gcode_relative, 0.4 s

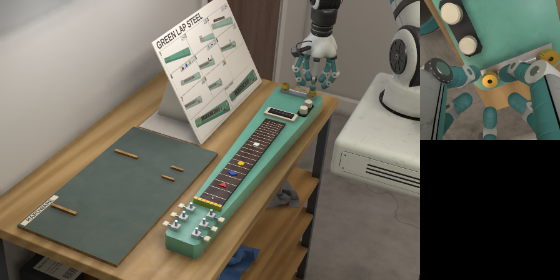R 389 -435 98, 0 0 -100, 22 -98 0, 46, tips 0 -32 147, 29 -10 147, 18 25 147, -18 25 146, -29 -9 146. Base. Camera -56 1243 976, 35 -77 -54, -90 -44 4

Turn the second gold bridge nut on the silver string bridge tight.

G91 G1 X-7.6 Y10.0 Z86.0 A0.0 B0.0 C0.0 S69.6
M100 (thumb) 0.0 -7.9 -0.1
M100 (index) 7.1 -2.1 0.0
M100 (middle) 4.3 6.4 -0.1
M100 (ring) -4.1 5.9 -0.1
M100 (little) -6.3 -1.8 -0.2
